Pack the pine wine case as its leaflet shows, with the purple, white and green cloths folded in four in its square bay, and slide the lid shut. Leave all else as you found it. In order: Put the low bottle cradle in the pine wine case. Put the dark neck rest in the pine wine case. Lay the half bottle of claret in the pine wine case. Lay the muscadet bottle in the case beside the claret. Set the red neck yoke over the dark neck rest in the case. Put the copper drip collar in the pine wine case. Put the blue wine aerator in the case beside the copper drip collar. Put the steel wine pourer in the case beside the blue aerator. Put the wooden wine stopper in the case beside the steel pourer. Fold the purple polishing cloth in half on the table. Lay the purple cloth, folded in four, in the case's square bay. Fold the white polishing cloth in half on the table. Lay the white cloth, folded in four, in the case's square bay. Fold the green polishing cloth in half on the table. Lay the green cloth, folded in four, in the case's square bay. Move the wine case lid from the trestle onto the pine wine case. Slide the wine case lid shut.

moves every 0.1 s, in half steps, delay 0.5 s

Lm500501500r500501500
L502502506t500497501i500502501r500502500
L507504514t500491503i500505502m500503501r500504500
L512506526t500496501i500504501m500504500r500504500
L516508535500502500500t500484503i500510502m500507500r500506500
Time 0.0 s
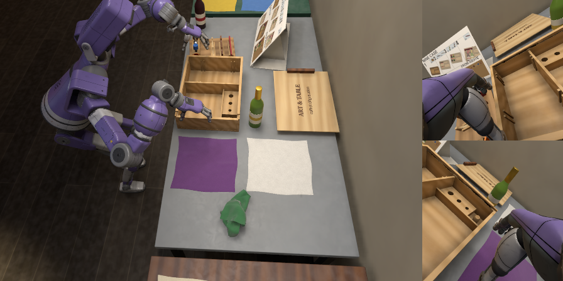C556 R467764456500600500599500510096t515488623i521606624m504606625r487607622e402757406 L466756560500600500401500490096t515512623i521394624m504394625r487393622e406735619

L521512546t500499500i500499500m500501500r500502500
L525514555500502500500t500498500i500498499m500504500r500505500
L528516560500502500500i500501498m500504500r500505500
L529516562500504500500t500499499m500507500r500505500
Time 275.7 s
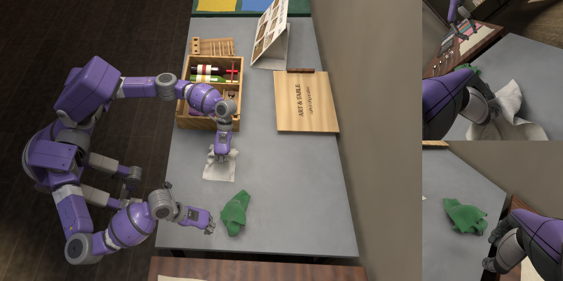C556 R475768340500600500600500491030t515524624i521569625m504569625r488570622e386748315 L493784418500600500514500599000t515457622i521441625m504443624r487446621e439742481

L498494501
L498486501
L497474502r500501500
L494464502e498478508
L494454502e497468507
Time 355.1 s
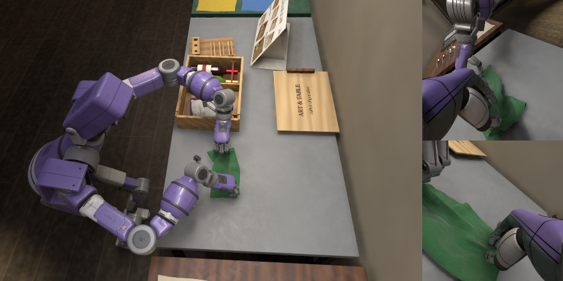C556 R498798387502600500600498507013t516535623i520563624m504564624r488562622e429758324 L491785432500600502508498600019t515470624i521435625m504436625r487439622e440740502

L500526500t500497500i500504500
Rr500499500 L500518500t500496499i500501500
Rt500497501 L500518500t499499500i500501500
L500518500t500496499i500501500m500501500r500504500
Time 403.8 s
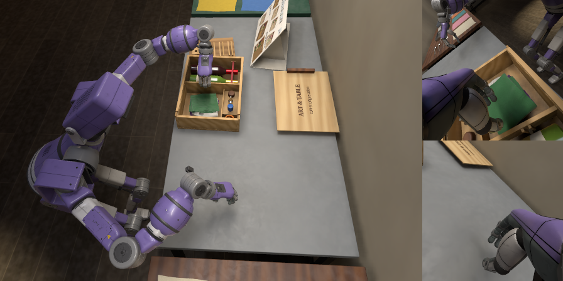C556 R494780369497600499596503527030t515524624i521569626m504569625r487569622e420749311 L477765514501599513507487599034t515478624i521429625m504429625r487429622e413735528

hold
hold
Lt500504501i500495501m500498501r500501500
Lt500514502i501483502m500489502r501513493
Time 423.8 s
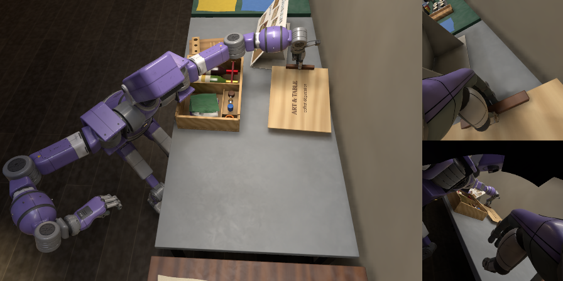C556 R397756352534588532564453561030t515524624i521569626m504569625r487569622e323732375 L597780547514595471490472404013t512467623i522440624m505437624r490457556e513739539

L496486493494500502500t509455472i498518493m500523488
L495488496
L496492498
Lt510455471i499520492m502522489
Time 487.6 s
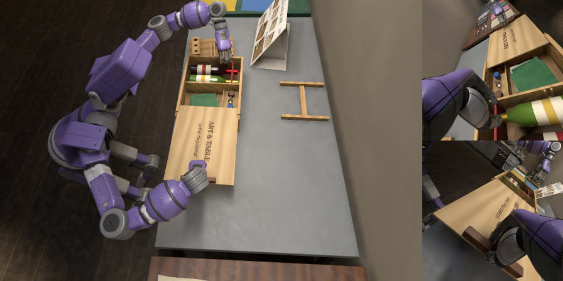C556 R470773388500600501500499600012t516535624i521563625m504562625r488561621e411747333 L498756538500600500475500597021t515471624i521435626m504435625r487435621e426730564

hold
Li500499500m500499500r500499500
L497502507499500498500
L494504513496498498500t500503500i500497500m500497500r500497500
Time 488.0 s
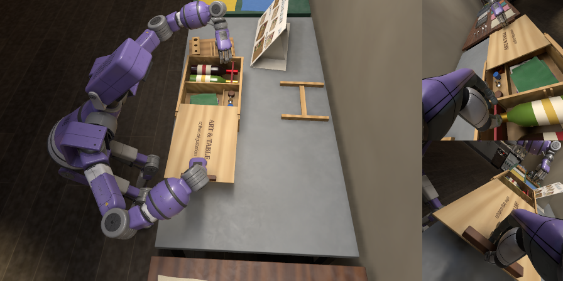C556 R470773389500600501501499600012t515535624i521563625m504562625r488561621e411747334 L498756538500600500475500597021t515471624i521435626m504435625r487435621e426730564

L493504522493494497500
L489506527491492497500
L487510535488490496500t500504500i500496500m500496500r500496500
L484512542487488494500t500502500i500498500m500498500r500498500
Rr500497499 L483510543487488494500t500506500i500494500m500494500r500494500
L483510543487488494500t500502500i500499500m500498500r500498500
Rt501520492m500492497 L483512543487488494500t500507500i500494500m500493500r500493500
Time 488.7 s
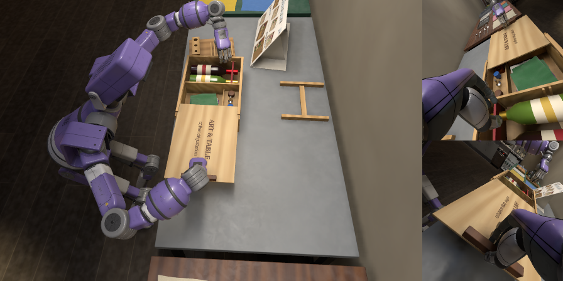C556 R470773389500600501501499600012t515535624i521564625m504562625r488561621e411747334 L496757542502600495472505596027t515474624i521432626m504433625r487432621e423732567

L483512543487488494500t500502500i500499500m500499500r500499500
R501498504 L483512543487486494500t500507500i500493500m500494500r500494500
R501498512 L484516542487488494500t500501500i500498500m500499500r500499500
R501498519e507494503 L488528532488492496500t500506500i500494500m500494500r500494500
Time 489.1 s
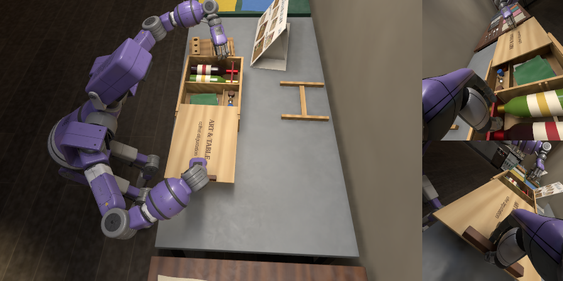C556 R470773389500600501501499600012t515535624i521563625m504562625r488561621e411747334 L494759550507599486465515592035t515478624i521428626m504428625r487428621e415735571

R504500524 L492542520492494498500
R503498529 L494544506
R503500534 L499538498
R505498540 L499530496
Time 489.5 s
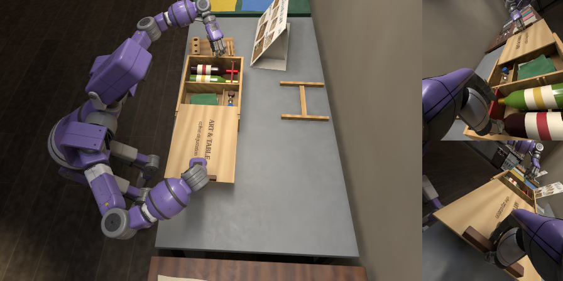C556 R470773390500600501501499600012t515535624i521563625m504562625r488561621e411747334 L490762559512597477457526586044t515483624i521424626m504424625r487423621e408738573

R504498545 L499522496
R503498548
R505498547
R505498547 L500500500
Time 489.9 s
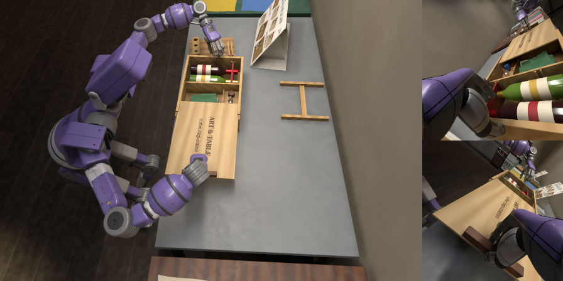C556 R470773395500600501500499600012t515535624i521563625m504562625r488561621e414747335 L489770562515595473454531583053t515487624i521419626m504419625r487419621e405740574

R505498547e524494518
R505500547
R505498547
R505500547
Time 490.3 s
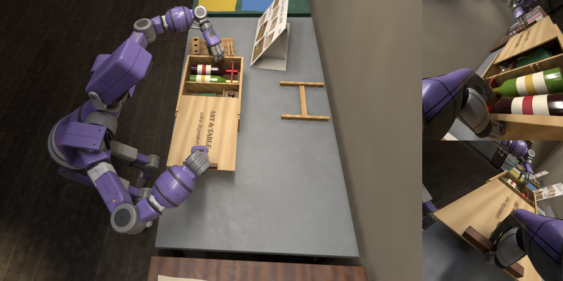C556 R472773407500600501501499600012t515535624i521563625m504562625r488561621e420747339 L489774561515595473454530583053t515487624i521419626m504419625r487419621e404740575

R505498547
R503498548
R505498547
R505498547
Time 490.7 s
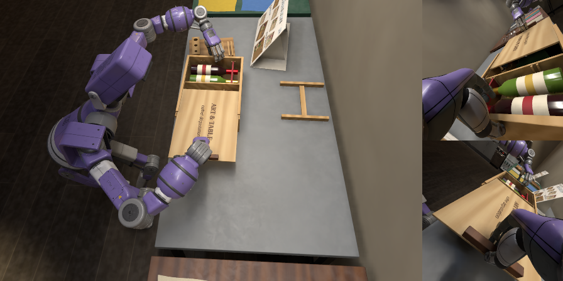C556 R473773415500600501501499600012t515535624i521563625m504562625r488561621e426747344 L489774561515595473454530583053t515487624i521419626m504419625r487419621e404740575

R505498547e525492527
R505498547
R505498547
R505500547
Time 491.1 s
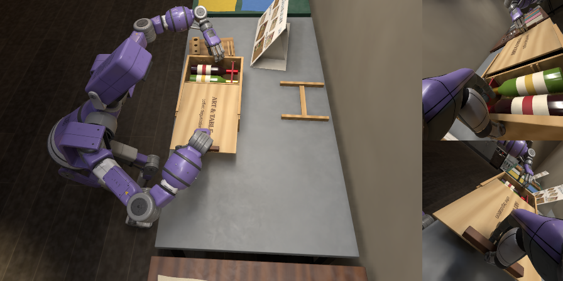C556 R474773426500600501500499600012t515535624i521563625m504562625r488561621e432747349 L489774561515595473454530583053t515487624i521419626m504419625r487419621e404740575

R505498547
R503498548t502521492i500490497
R505498547
R505498547
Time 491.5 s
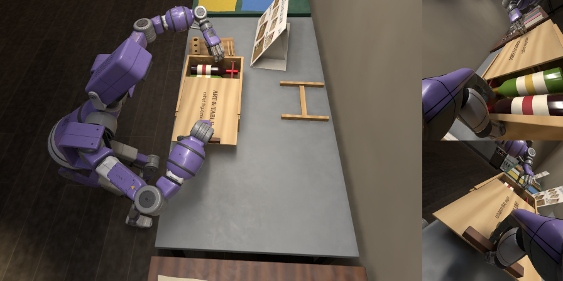C556 R475773438500600501501499600012t515535624i521563625m504562625r488561621e437746356 L489774561515595473454530583053t515487624i521419626m504419625r487419621e404740575

R504498545e519490533
R504500543e516488528
R503498537e513494527
R503498529
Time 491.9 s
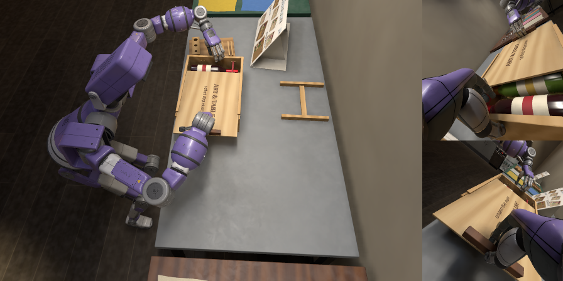C556 R476773447500600501501499600012t515535624i521563625m504562625r488561621e442746363 L489774561515595473454530583053t515487624i521419626m504419625r487419621e404740575

R502500525
R502500518
R502498513
hold
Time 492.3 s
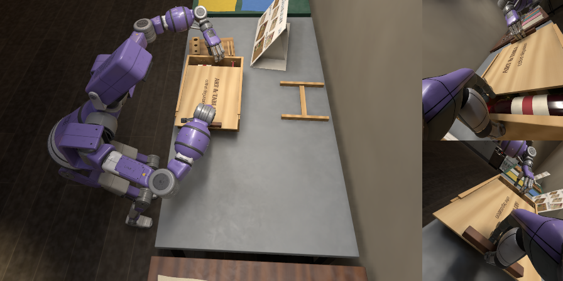C556 R477773456500600501501499600013t516535624i521563625m504562625r488561621e446744370 L489774561515595473454530583053t515487624i521419626m504419625r487419621e404740575

hold
hold
R499500503
R501500504 L499500498
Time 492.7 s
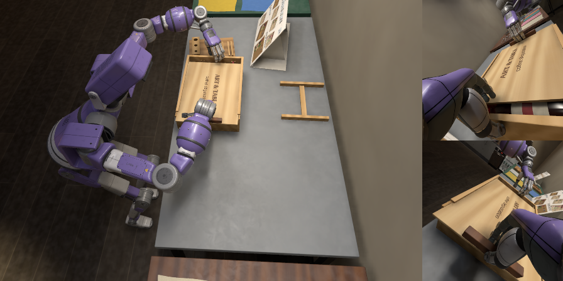C556 R477773461500600501501499600013t516535624i522563625m504562625r488561621e448744374 L489774561515595473454530583053t515487624i521419626m504419625r487419621e404740575

R501498504
R501498504 L501500497
R501498509 L501500497
R502498511 Lt501500500
R501498512 L499500498
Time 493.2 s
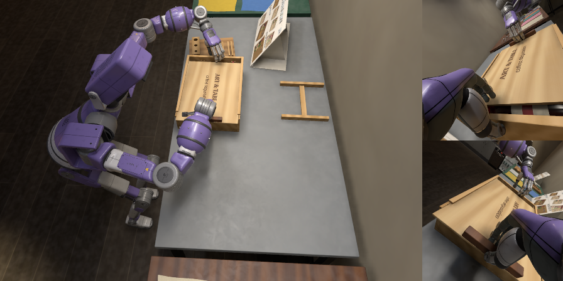C556 R477773462500600501501499600013t516535624i522563625m504562625r488561621e448744374 L489774561515595473454530583054t515487624i521419626m504419625r487419621e404740575

R501500512
R502500513
R502498513 Lt502498500
R501498512
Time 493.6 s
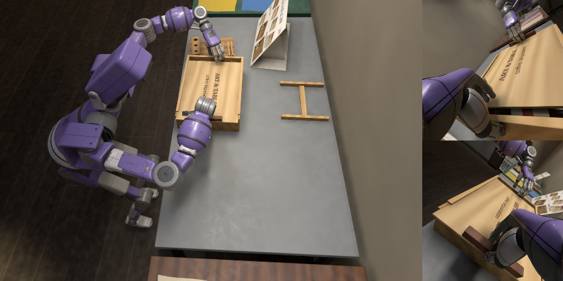C556 R477773463500600501500499600013t516535624i522563625m504562625r488561621e448744376 L489774561515595473454530584055t514489624i521419626m504419625r487419621e404740575

R499498510
R501498509 Lt502498500
R500498507 Lt502497500
R499498506
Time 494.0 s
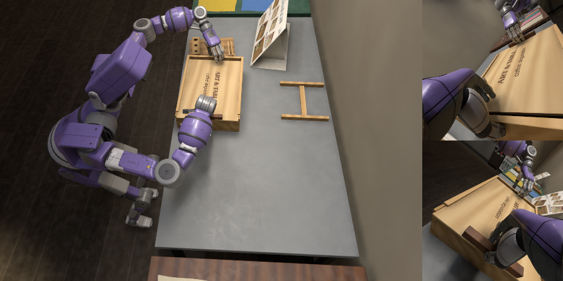C556 R478773466500600501501499600013t516535624i522563625m504562625r488561621e449744378 L489774561515595473454530584055t514489624i521419626m504419625r487419621e404740575

R499498506 Lt503497500
hold
hold
Lt503496500
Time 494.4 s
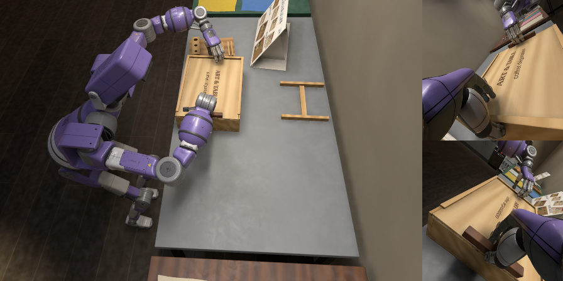C556 R478773468500600501501499600013t516535624i521563625m504562625r488561621e450744379 L489774561515595473454530584055t514489624i521419626m504419625r487419621e404740575

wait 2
R498498501t501511497i500496499m500497499r500499499 L501500502
R497498499t500501500i500500501m500499500r500500501 L499500503t503496500
Rt500499500i500501500m500501500r500501500 L501500504t503496500
R499498498t500501500i500500499m500500499 Li500499500m500499500r500499500
Rt500501499i500500499m500501499 L499496503
R499496498m500499500 L498490501t501499500i500498500
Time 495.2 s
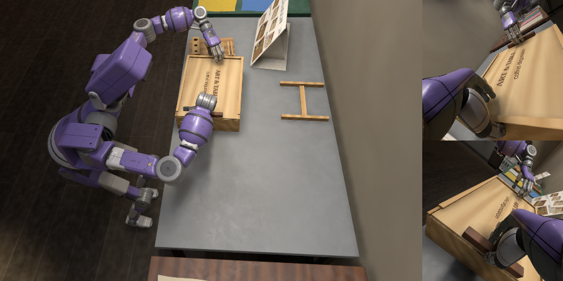C556 R478773468500600501501499600013t515534624i521562625m504561625r488560621e450744380 L489774561515595473454530584055t515489624i521419626m504419625r487419621e404740575

R500484500t500495499i500505500m500505500r500506500 L500482500m500499500
R500474500r500504500 L500478500t500502500i500498500m500498500r500498500
R500474500t500489500i500510500m500509500r500509500 L500474500t499502500
R499474498t500496500i500504500m500503500r500504500 L498468501500498500500t499503500m500498500r500498500
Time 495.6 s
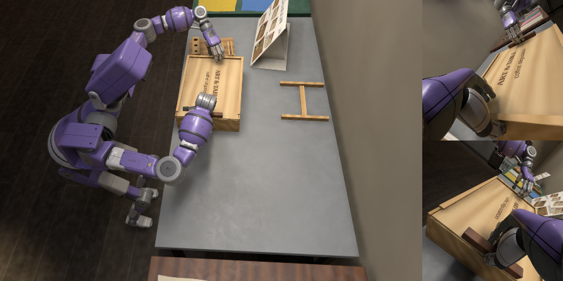C556 R478773468500600501501499600016t515532625i522564625m504562625r488561621e450744379 L489774562515595473454530584053t517486624i521419626m504419625r487418621e405740575

R499466496t500493500i499507500m500507500r500508500e499476498 L494466502501496502500t498504500i500498500m500498500r500498500
R498460489500504500500t500497500i499503500m500503500r500504500e497472492 L491468504503494501500
R490462471502510499500t500492500i500508500m500509500r500509500e489478469 L486472504504492502500t499504500i500497500m500497500r500497500
R484468451502518499500t500497500i500503500m500503500r500503500 L483476504505490504500
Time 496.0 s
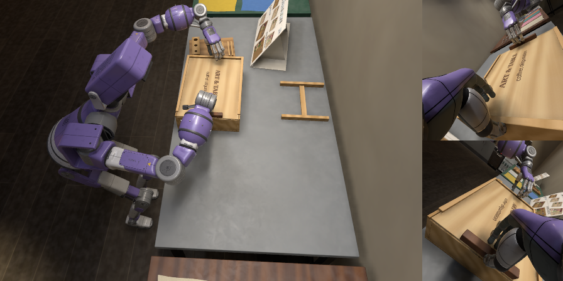C556 R478769468500600501501499600024t515528624i522568625m504567625r488566621e450741380 L489770562515595473454530584055t517487624i521417626m504417625r487417621e405740574

R479474440504522499500t500492500i500508500m500507500r500507500 L482478502505490504500t500504500i500497500m500497500r501497500
R478478435504522499500t500497500i500503500m500502500r500503500 L482480502504490502500i500497500r501497500
R478480435503522501500t500492500i500508500m500507500r500508500 L483482504504490502500t500503500i500497500m500497500r500497500
R478482435503524501500t500497500i500502500m500503500r500503500 L482480505504490502500t500503500i500497500m500497500r500497500
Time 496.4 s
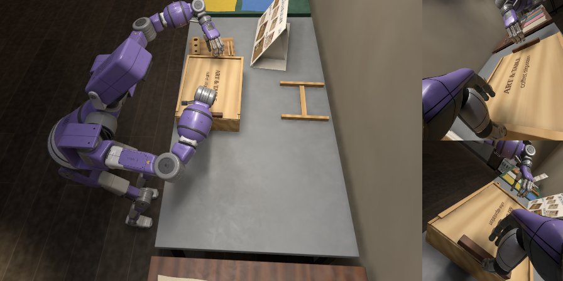C556 R477760465500600501504499600040t515520624i521576625m504574625r488574621e449737377 L487762563515596476450528582062t515491624i521415626m504415625r487414621e403739575

R478482435503524501500t500493500i500507500m501507500r500507500e454492434 L482480505505490504500t500503500m500497500
R478480435503522501500t500498500i500502500m501502500r500502500e451490437 L483482504505490504500t500503500i500497500m500497500r500497500
R480480437502522499500t500493500i500507500m500507500r500507500e451492444 L483482504504490502500t500503500
R481482438502522499500t500498500i500501500m500502500r500502500e448494448 L483482504504490502500t500503500i500497500m500497500r500497500
